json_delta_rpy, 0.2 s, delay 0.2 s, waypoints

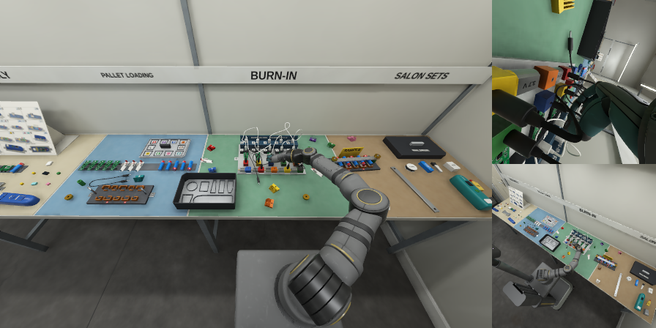R 640 25 69, 80 29 -53, -34 94 1, 0, tips 14 31 90, 16 44 92, 6 36 58. Base. Head 0 48. Camera 18 158 699, 67 0 -74, 0 -100 0

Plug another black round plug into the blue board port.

{"arm": {"position": {"x": 0.3, "y": -1.5, "z": -4.8}, "rotation": {"roll": 0.1, "pitch": 0.1, "yaw": 0.0}, "thumb": {"thumb_x": 1.0, "thumb_y": 4.0, "thumb_z": -1.0}, "index": {"index_x": 0.7, "index_y": -4.2, "index_z": -2.0}, "middle": {"middle_x": 0.0, "middle_y": 1.0, "middle_z": -1.8}}, "base": {"forward": -0.1, "left": 0.0, "turn_left": 0.0}}
